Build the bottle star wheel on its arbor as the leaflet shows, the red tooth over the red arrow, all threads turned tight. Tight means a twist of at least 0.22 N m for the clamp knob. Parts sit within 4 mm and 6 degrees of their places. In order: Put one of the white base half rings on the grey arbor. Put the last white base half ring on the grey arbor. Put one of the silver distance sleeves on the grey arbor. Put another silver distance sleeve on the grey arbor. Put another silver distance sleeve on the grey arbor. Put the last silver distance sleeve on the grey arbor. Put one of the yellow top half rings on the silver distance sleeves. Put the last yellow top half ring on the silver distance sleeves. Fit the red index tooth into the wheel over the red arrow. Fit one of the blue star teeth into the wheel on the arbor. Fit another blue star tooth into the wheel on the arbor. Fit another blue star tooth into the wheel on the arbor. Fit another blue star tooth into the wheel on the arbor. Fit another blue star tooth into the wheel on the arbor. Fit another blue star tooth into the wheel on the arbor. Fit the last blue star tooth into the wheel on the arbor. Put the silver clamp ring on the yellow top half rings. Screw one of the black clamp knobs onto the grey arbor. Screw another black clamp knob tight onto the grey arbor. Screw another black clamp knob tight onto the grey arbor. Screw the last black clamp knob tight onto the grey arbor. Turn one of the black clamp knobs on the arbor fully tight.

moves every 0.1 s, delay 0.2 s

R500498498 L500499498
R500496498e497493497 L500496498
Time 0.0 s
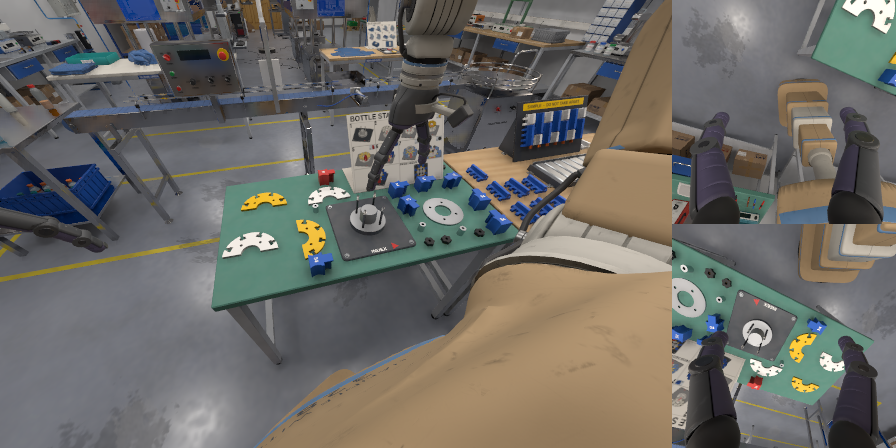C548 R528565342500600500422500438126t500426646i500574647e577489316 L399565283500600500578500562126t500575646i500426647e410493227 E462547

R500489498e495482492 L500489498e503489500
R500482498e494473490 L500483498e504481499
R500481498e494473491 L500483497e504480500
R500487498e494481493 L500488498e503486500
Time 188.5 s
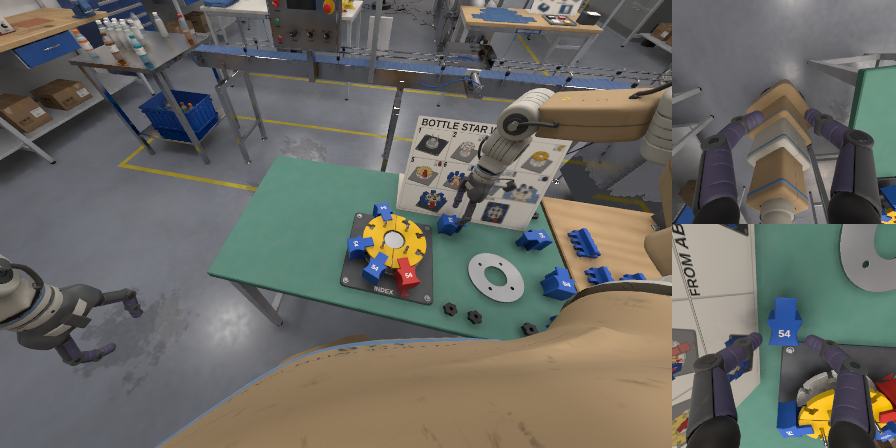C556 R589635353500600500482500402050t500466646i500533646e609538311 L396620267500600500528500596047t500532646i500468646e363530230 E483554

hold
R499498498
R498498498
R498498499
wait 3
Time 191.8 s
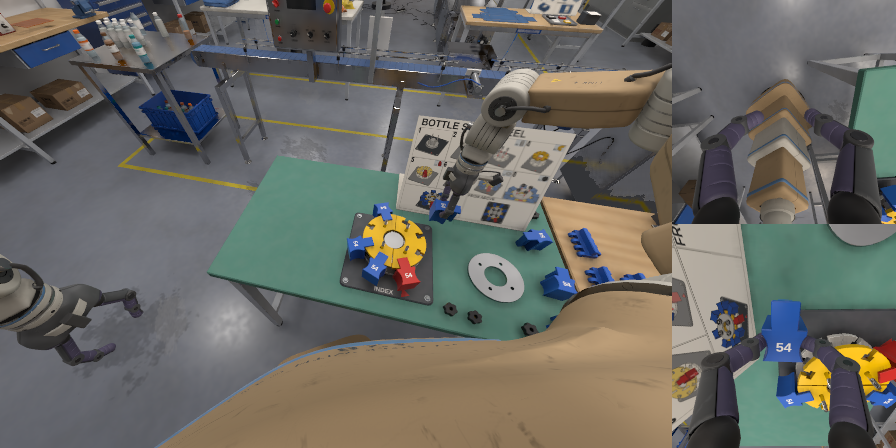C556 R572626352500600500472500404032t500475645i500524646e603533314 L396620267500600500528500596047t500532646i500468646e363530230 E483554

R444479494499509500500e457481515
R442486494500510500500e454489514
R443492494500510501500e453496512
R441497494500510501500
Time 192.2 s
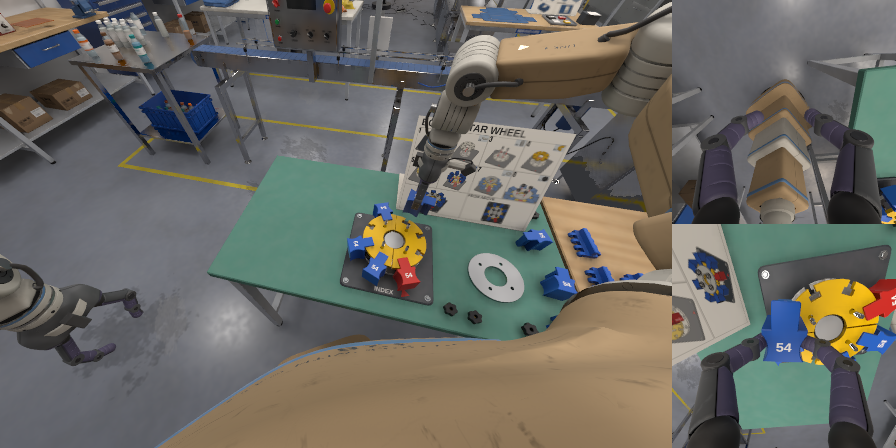C556 R546614349501600500458501409032t500476645i500524646e584524321 L396620267500600500528500596047t500532646i500468646e363530230 E483554

R444502494500510501500
R458512495500508500500e458508504
R475520497500504500500e471511502
R489522498500502501500
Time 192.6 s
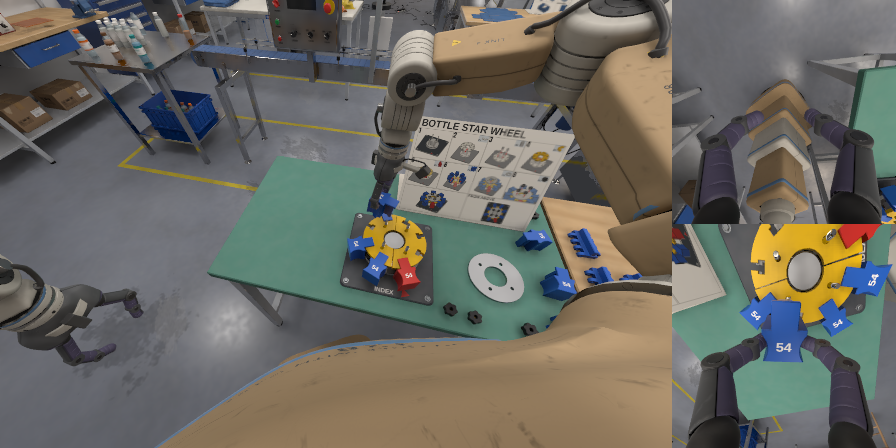C556 R524614347500600500446500416032t500476645i500524646e569525324 L396620266500600500528500596047t500532646i500468646e363530230 E483554

R498520498
R502511499
R501503499
hold
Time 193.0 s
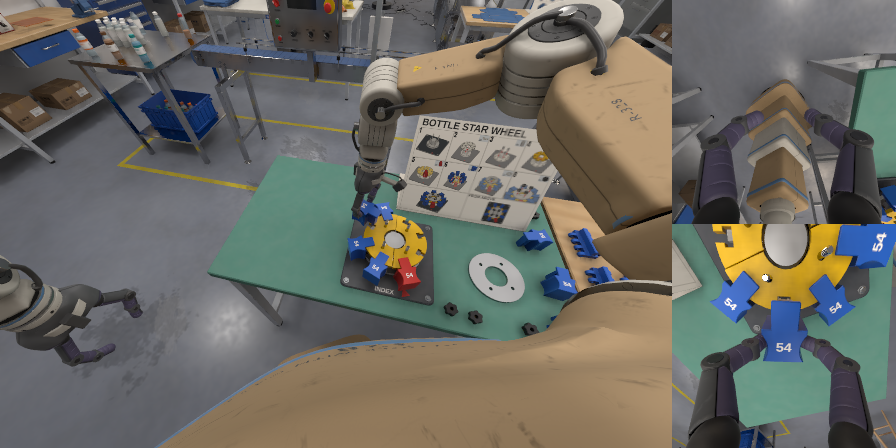C556 R517623346501600500442500418032t500476645i500524646e561530324 L396620266500600500528500596047t500532646i500468646e364530230 E483554

hold
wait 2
R503499499
R504499499
hold
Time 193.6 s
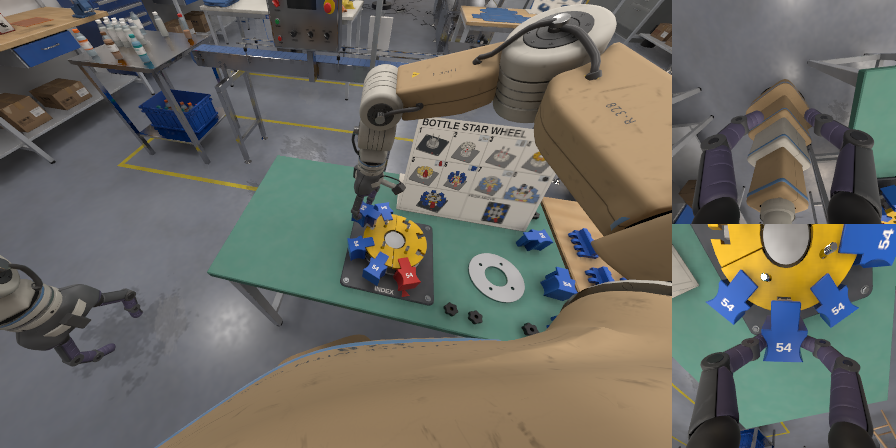C556 R517624346500600500443500418032t500476645i500524646e561530324 L396620266500600500528500596047t500532646i500468646e363530230 E483554

hold
R501498499
hold
R501499499
R501502500499499500500
R500505500
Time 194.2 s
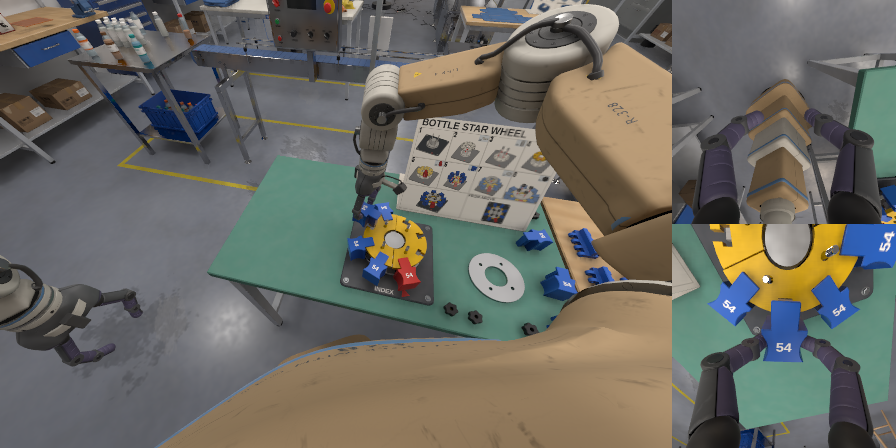C556 R518624346500600500443500418032t500476645i500524646e561530324 L396620266500600500528500596047t500532646i500468646e363530230 E483554

R500505499
R501507499
R502512499
R502516499
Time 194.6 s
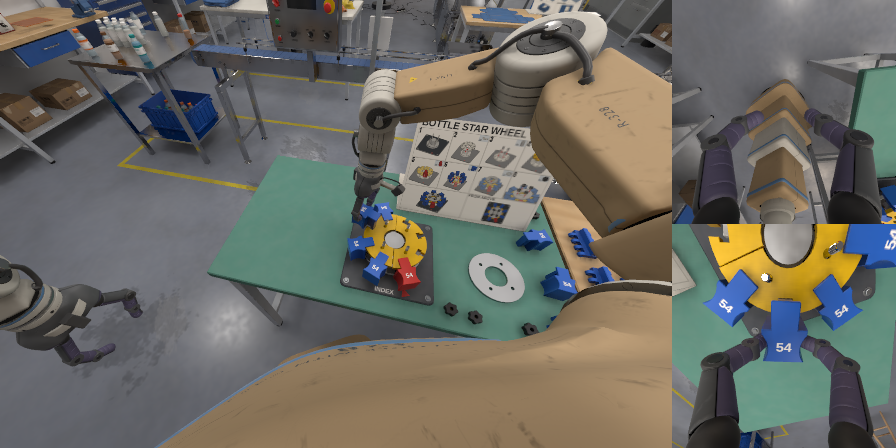C556 R517627346500600499443499418032t500476645i500524646e560532325 L396620266500600500528500596047t500532646i500468646e363530230 E483554

R501519499
R501519499
R501514499
R502507499
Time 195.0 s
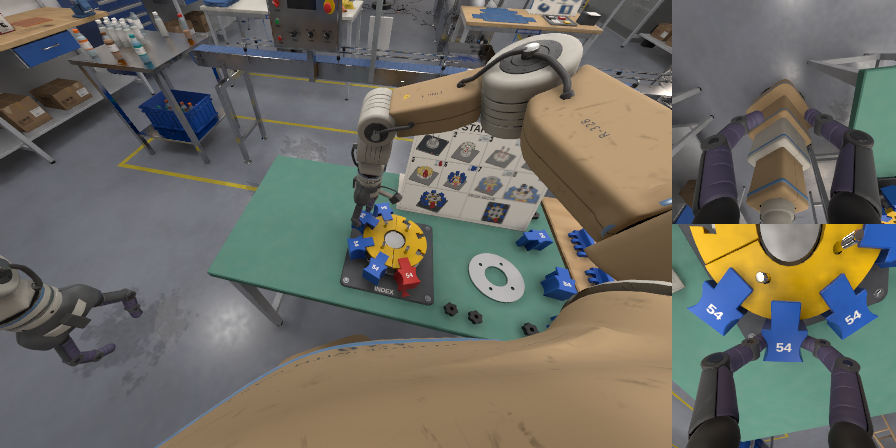C556 R517634347500600499443499418032t500476645i500524646e559537325 L396620266500600500528500596047t500532646i500468646e363530230 E483554

R501502499
hold
R501499499
hold
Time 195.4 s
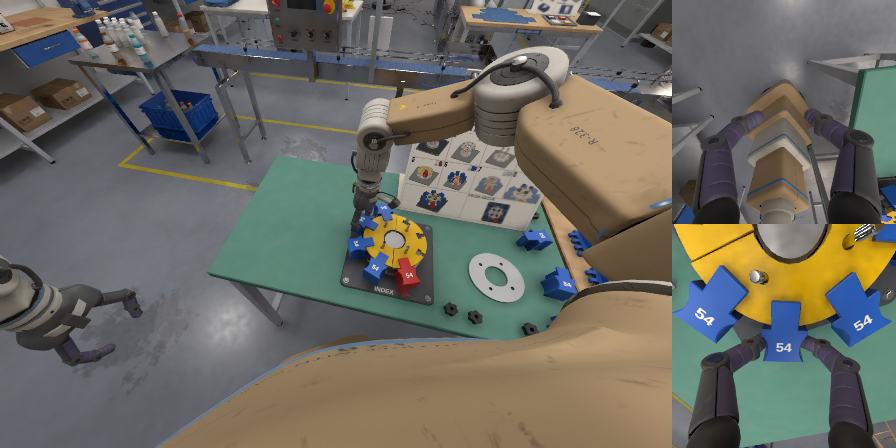C556 R517638347500600499443499418032t500476645i500524646e558540325 L396620266500600500528500596047t500532646i500468646e363530230 E483554

Rt500515495i500477491
Rt500503499i500496499
Rt500498500i500502500
Rt500496500i500503500
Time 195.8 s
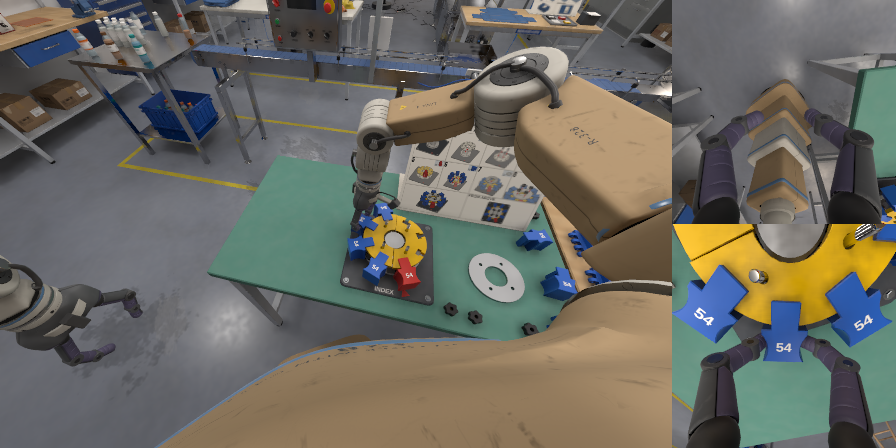C556 R517638347500600499443499418032t500475645i500524646e558540325 L396620266500600500528500596047t500532646i500468646e363530230 E483554

Rt500494500i500506500
Rt500494500i500506500
hold
Ri500502500
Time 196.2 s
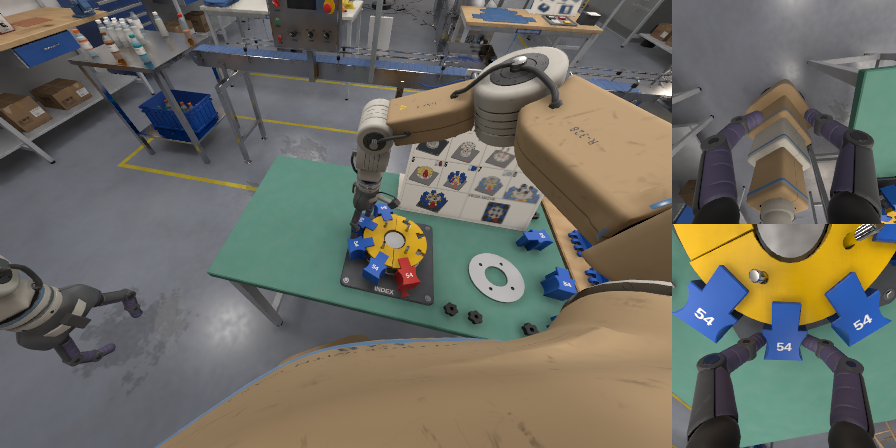C556 R517638347500600499443499418042t500470645i500529646e558540325 L396620266500600500528500596047t500532646i500468646e363530230 E483554

R502495499t500500501
R502487499
R502480499
R503477498500501499500
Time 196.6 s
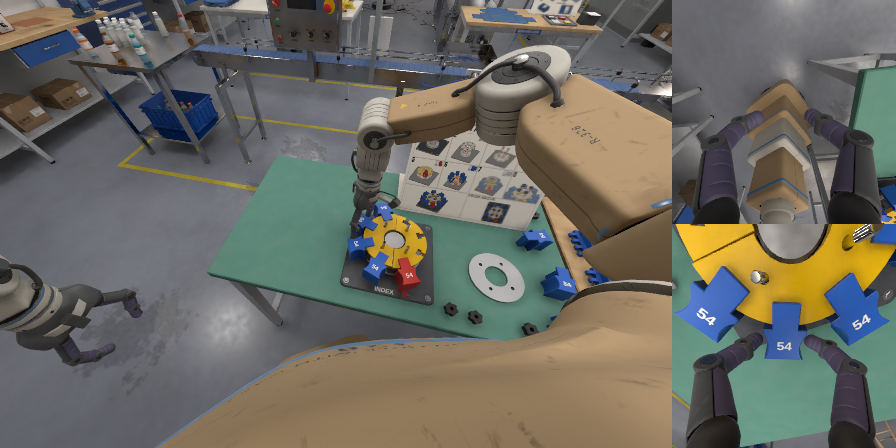C556 R517637347500600499443499418048t500467646i500532646e558539325 L396620266500600500528500596047t500532646i500468646e363530230 E483554

R508476498500504500500
R522479497500511500500
R537482497500519500500t500499500i500501500
R551486496499526500500e545491495
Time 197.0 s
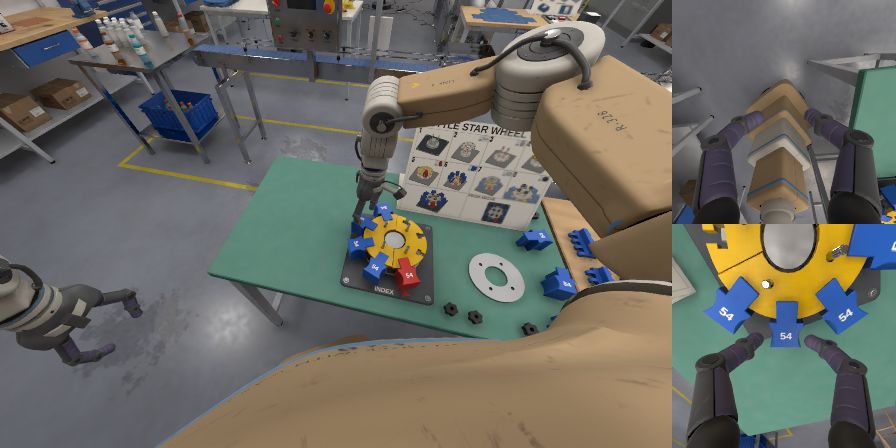C556 R520627346500600500439500420048t500468646i500532646e562534325 L396620266500600500528500596047t500532646i500468646e364530230 E483554

R560490495499531500500
R563494495500534500500
R564499495500534500500
R562501495499533500500
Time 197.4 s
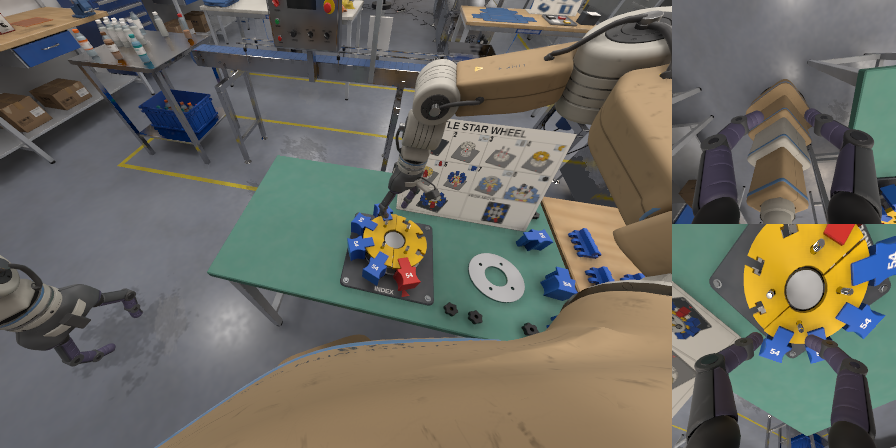C556 R542622345500600500413500451049t500467646i500533646e582530323 L396620266500600500528500596047t500532646i500468646e363530230 E483554

R563503494499533500500
R562504494500533499500
R562506495500533499500e535505474
R562507495500533499500e531505474
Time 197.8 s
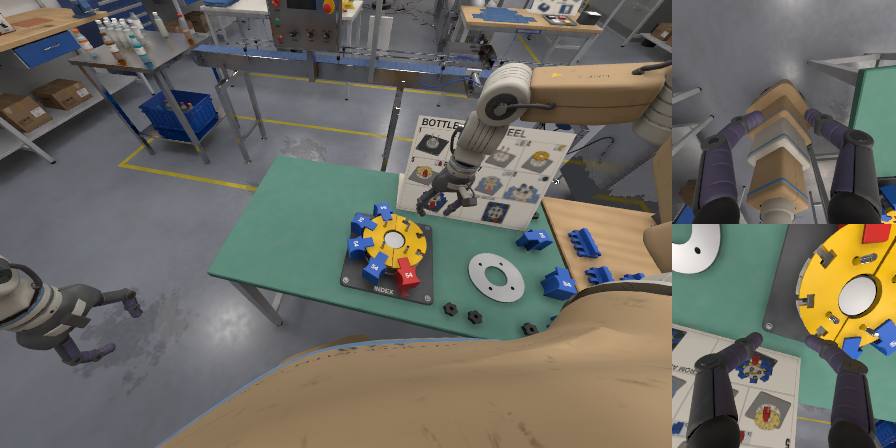C556 R569623344499600499400499499049t500467646i500533646e604533313 L396620267500600500528500596047t500532646i500468646e363530230 E483554

R562508495500533499500e526507475
R561508494500533499500e520508477
R561508494500533499500
R560507495500532499500
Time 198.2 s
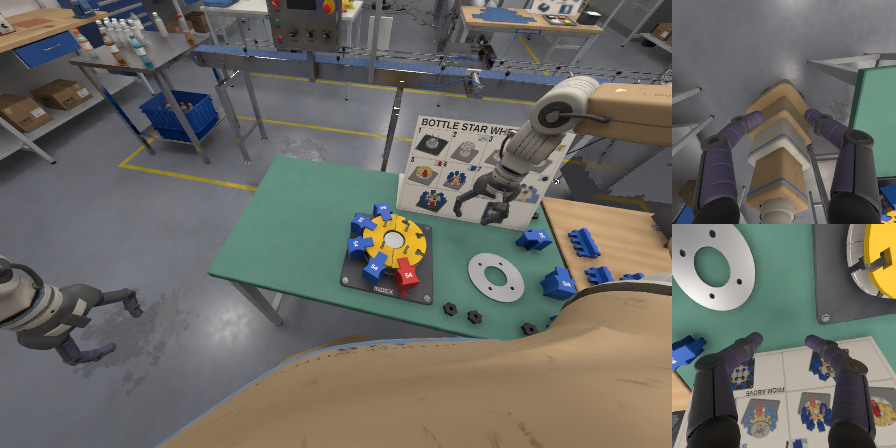C556 R599628342499600499415500553049t500467646i500533646e621537299 L396620267500600500528500596047t500532646i500468646e363530231 E483554

R561508495500533499500
R561507495501533499500
R559507495501532499500
R558507495500531499500
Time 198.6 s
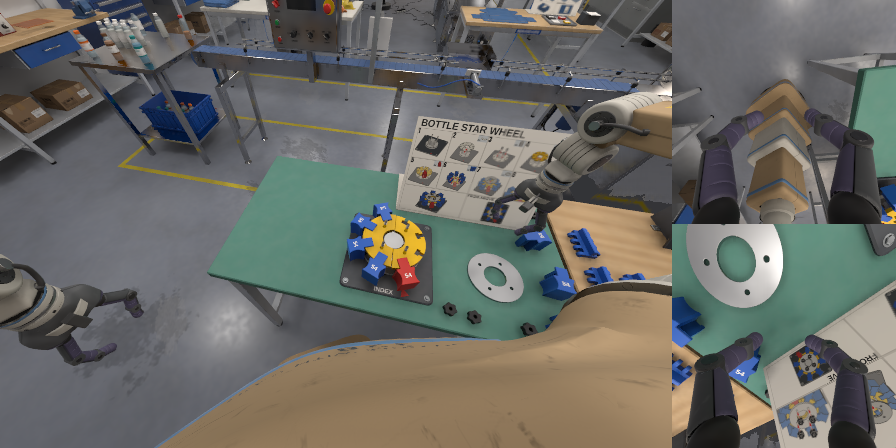C556 R622632341499600499446500584049t500467646i500533646e625539294 L396620267500600500528500596047t500532646i500468646e363530231 E483554

R552506496500528498500
R540504497500522498500
R526502498501514499500
R511500500501506499500
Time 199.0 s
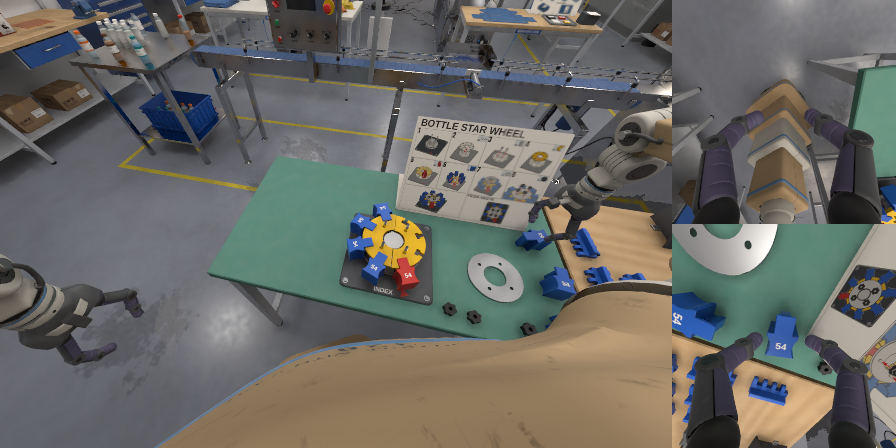C556 R646635340499600499487501599049t500467646i500533646e624543295 L395620267500600500528500596047t500532646i500468646e363530231 E483554

hold
R499498499
hold
hold
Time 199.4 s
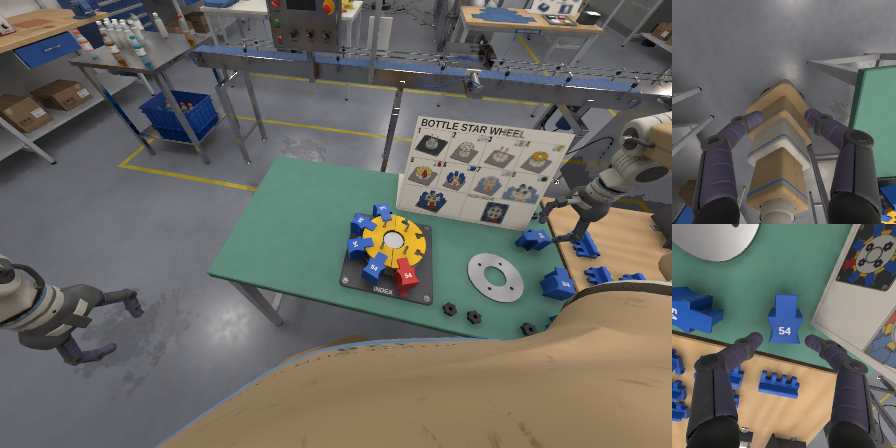C556 R651636340500600500496500600049t500467646i500533646e621545299 L395620267500600500528500596047t500532646i500468646e363530231 E483554

hold
R497498498
R496498498
hold
hold
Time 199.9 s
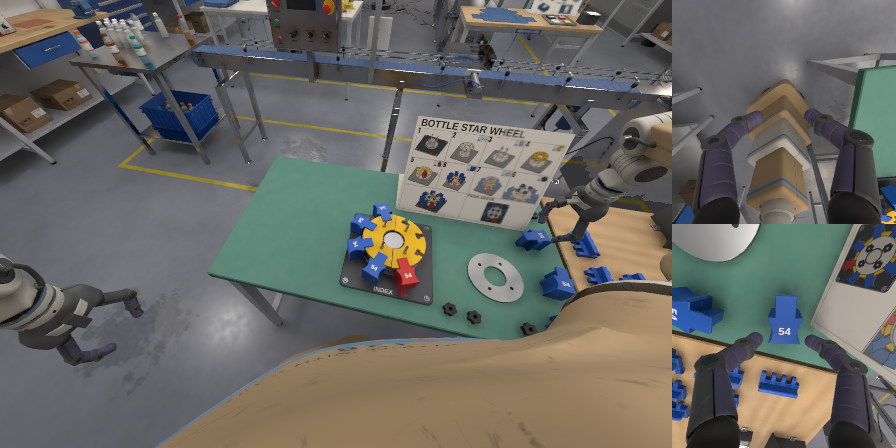C556 R651636340500600500496500600049t500467646i500533646e621545299 L395620267500600500528500596047t500532646i500468646e363530231 E483554

hold
R499505499
R499513499e496506504
R499515499
R499513499
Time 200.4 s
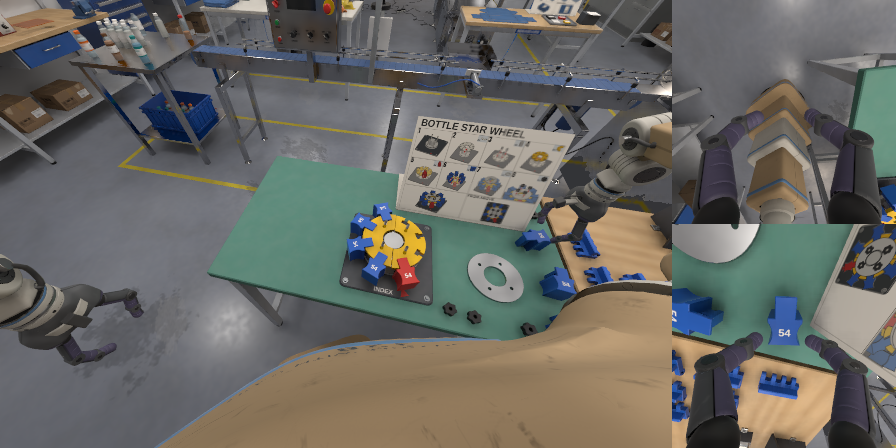C556 R650637340500600500496500600049t500467646i500533646e621545299 L395620267500600500528500596047t500532646i500468646e363530231 E483554

R500511499
R500510499t500506500i500495500
R499506499t500503500i500497500
R499502499t500511498i500485497
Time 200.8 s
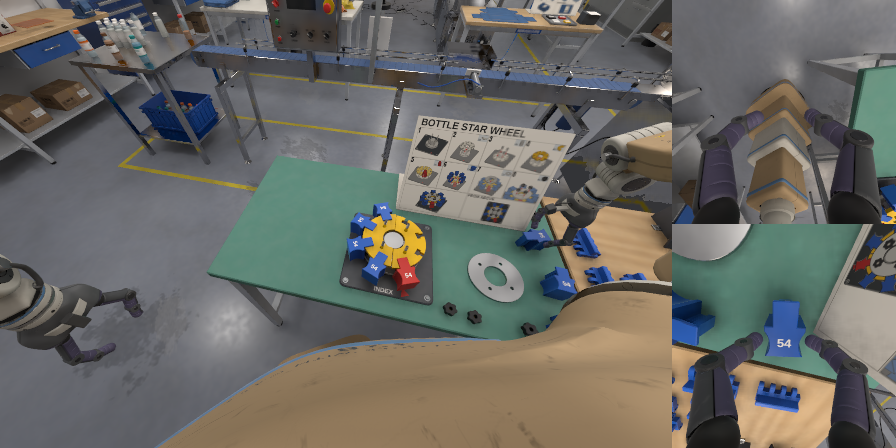C556 R650643340500600499496501600049t500467646i500533646e619549300 L395620267500600500528500596047t500532646i500468646e363530231 E483554

Rt500505500i500496500
Rt500505500i500496501
Rt500507498i500490498
Rt500515495i500477492
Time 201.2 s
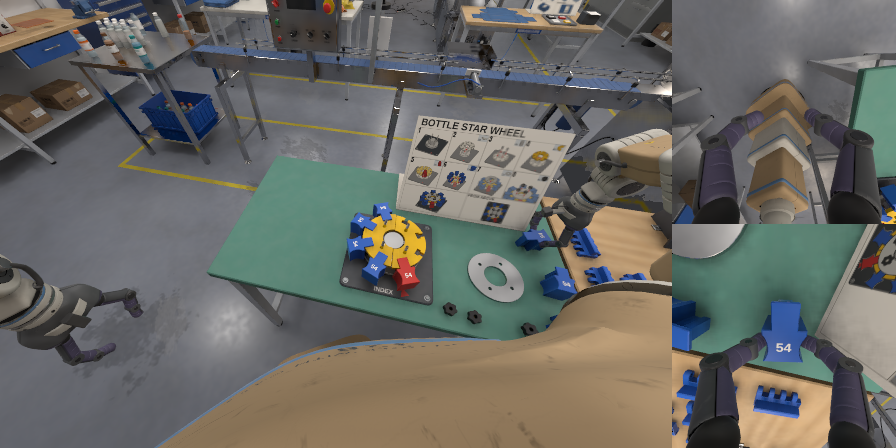C556 R650646340500600500496500600036t500474646i500527646e618550301 L395620267500600500528500596047t500532646i500468646e363530231 E483554

Rt500522491i500467486
hold
Rt500517494i500475491
R499498498t500511497i500483495
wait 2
R498490498
R496482499
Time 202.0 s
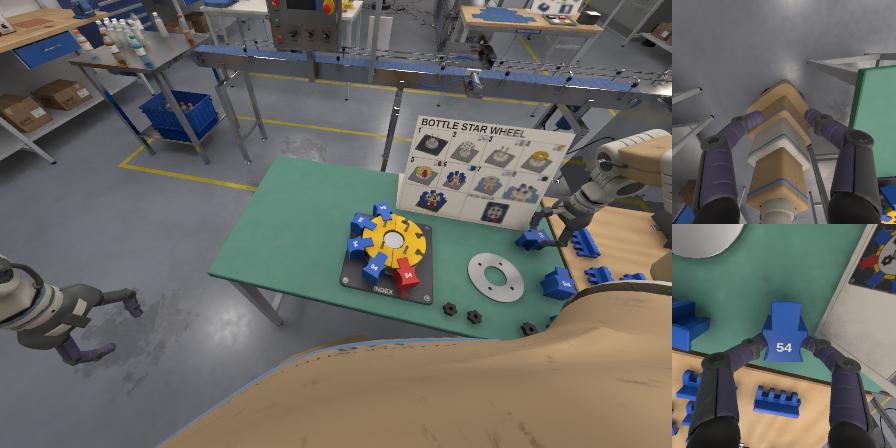C556 R650646340500600500496500600033t500475646i500525646e619550300 L395620267500600500528500596047t500532646i500468646e363530231 E483554

R486480500500497500500
R474483502500493500500
R460484504500489500500t500515496i500479493
R450484506500487500500t500517494i500475491
